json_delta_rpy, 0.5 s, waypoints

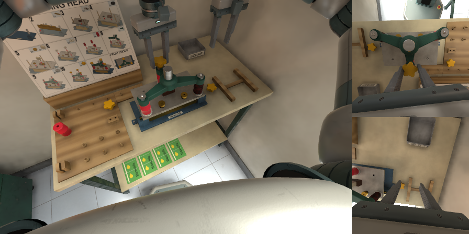R 673 -317 188, 0 0 -100, 25 -97 0, 63. L 597 -47 187, 0 0 -100, -37 93 0, 47. Base. Camera 124 -16 549, 51 -10 -85, -20 -98 0

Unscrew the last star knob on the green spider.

{"right": {"position": {"x": 0.1, "y": 0.0, "z": -0.3}}, "left": {"position": {"x": -0.7, "y": -1.6, "z": 0.1}, "rotation": {"roll": 0.1, "pitch": -0.1, "yaw": 71.4}, "grip": 0.29}}
